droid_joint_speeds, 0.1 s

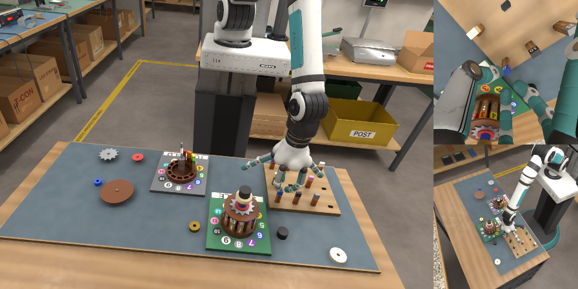R joints -20 43 105 0 32 20, 547 183 103, 0 0 -100, 100 1 0, 23, tips 0 -19 146, 113 -36 129, 11 16 147, -11 16 146, -113 -37 129. Torso joints 819. Base. Camera 1102 -19 639, -80 0 -60, -6 99 8

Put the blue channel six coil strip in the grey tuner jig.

[0.00, 0.11, -0.04, -0.01, -0.06, 0.05, 0.86, 0.000, 0.000, 0.000, 0.000, 0.000, 0.000, 0.000, 0.000, 0.000, 0.000, 0.000, 0.000, 0.000, 0.000, 0.000, 0.000, 0.000, 0.000, 0.00]
